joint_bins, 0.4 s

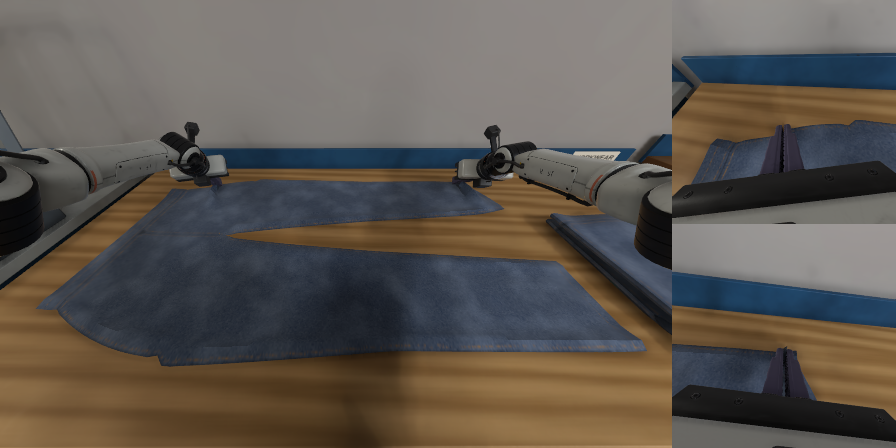R joints 93 29 -120 34 -74 27 12, 821 -406 19, 77 -6 -64, -7 -100 1, 5. L joints 97 26 -123 39 -92 37 42, 807 394 19, 70 20 -69, 28 -96 -1, 2. Torso joints 209. Base. Head 0 40. Camera 153 0 388, 77 0 -64, 0 -100 0

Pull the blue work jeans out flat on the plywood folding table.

144 138 117 153 117 128 148 0 142 137 123 151 120 133 141 0 128 128 128 128 128 128
